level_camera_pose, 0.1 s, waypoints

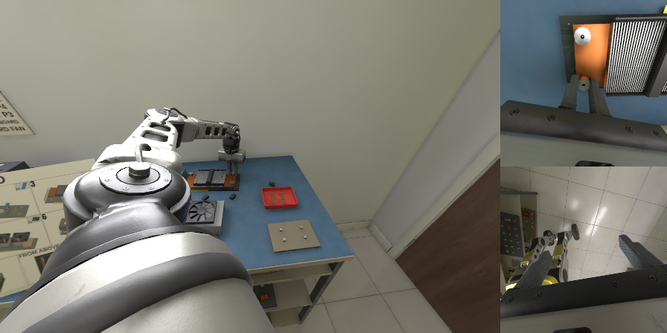R 394 218 -258, 0 100 0, 54 0 -84, 110. L -79 477 619, 0 100 0, -97 0 24, 18. Base. Head 57 36. Camera 1361, 0 58 81, 100 0 0
R599554186500600500554500416110 L480619405500600500403500524018 B500500500 E500500

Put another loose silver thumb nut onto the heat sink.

R598555185 L480619405500600500403500525000 E499500
